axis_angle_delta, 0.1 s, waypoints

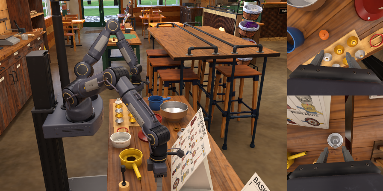R 416 -648 861, 0 0 -100, 0 -100 0, 45. L 401 199 882, 0 0 -100, -64 -77 0, 72. Base. Camera 272 -1530 1602, 9 93 -37, 99 -11 -2

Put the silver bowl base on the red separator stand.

right position: 0.0 0.0 -0.2; rotation: 0.87 -0.39 0.29 0.1
left position: 0.0 -0.1 -0.1; rotation: 0.44 -0.77 0.47 0.1
base: 0.0 -0.1 0.0
